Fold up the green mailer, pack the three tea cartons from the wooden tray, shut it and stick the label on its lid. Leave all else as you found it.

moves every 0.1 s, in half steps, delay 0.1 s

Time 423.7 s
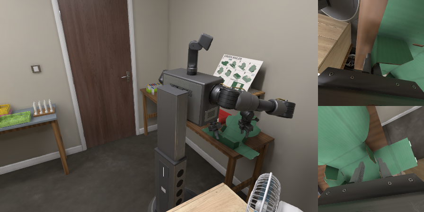C524 R672709564514598516539510408040e689621502 L628726579528587460584497554003e566653650

R515556511473476524500
R517566510473482529500
R515568509474484531500
R509562507478486529500
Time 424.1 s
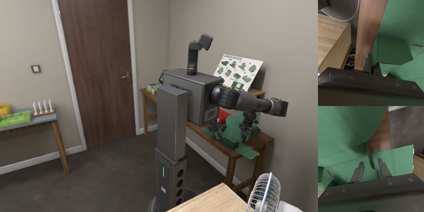C524 R675721566494600498551502414040e685625514 L628726579528587460584498554003e565653650

R506538504485492517500
hold
R504502500498500501500
hold
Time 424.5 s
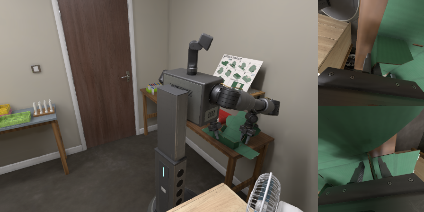C524 R675726567486599491554500416040e682627521 L628726579528588460584497554003e566653650

hold
hold
R502500499500500500460
hold
hold
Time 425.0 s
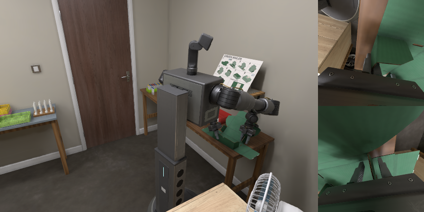C524 R675726567486599491554500416040e682627521 L628726579528588460584498554003e566653650

R501502502
hold
hold
hold
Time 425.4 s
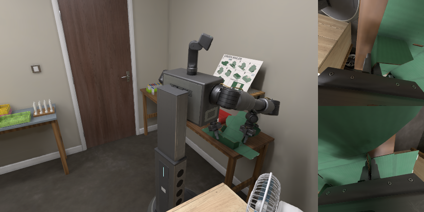C524 R676726566486599491554500416002e682627521 L628726579528588460584498554003e565653650

hold
R496504502509500490500
R494506501522498469500
R492508497532498454500e521504432
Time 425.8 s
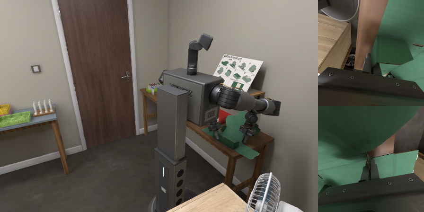C524 R676726566496600497554499416002e683627516 L628726579528587460584497554003e566653650

R490508496535498450500e513512443
R490510496534500451500e501528456
R490510498534500451500
R490512498531500454500
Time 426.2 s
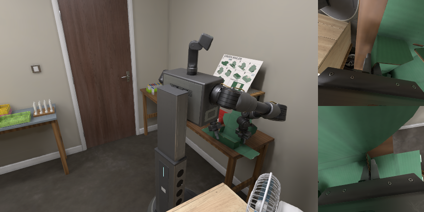C524 R674726565533592521554500416002e685632506 L628726580528587460584497554003e565653650

R491512499526498463500
R493510499516498476500
R496508500507500491500
hold
